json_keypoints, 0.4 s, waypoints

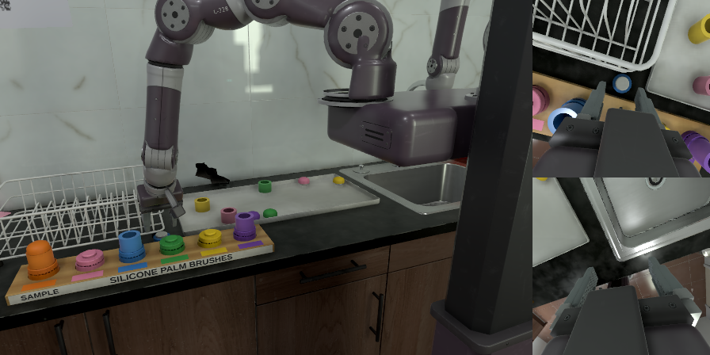R 328 -244 201, 12 -3 -99, -21 -98 0, 94. L 374 530 66, 45 6 -89, 14 -99 0, 54. Base. Camera -492 554 451, 89 -32 -31, -34 -94 -2
{"right": {"points": [312.7, -240.8, 319.7, 339.5, -188.3, 200.7, 315.8, -299.8, 200.7]}, "left": {"points": [319.9, 521.9, 172.5, 379.1, 492.8, 65.5, 368.8, 566.6, 65.7]}, "base": [0.0, 0.0, 0.000]}

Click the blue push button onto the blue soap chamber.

{"right": {"points": [312.8, -240.7, 319.7, 339.6, -188.2, 200.7, 315.9, -299.7, 200.7]}, "left": {"points": [336.7, 519.2, 130.7, 396.3, 490.9, 23.8, 385.5, 564.6, 24.2]}, "base": [0.1, 0.1, 0.000]}
